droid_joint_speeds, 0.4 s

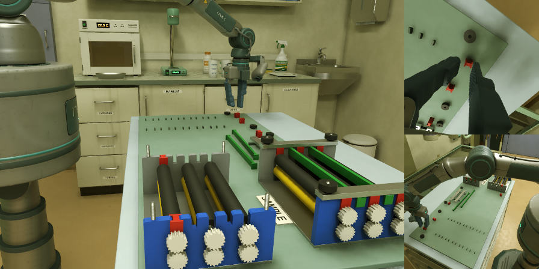R joints -19 75 46 0 58 99, 739 243 63, 0 0 -100, 99 17 0, 23. Torso joints 283. Base. Camera 296 -905 296, 24 93 -28, 97 -25 1

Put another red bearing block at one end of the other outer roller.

[0.01, 0.05, -0.06, 0.00, 0.02, -0.01, 0.74, 0.000, 0.000, 0.000, 0.000]
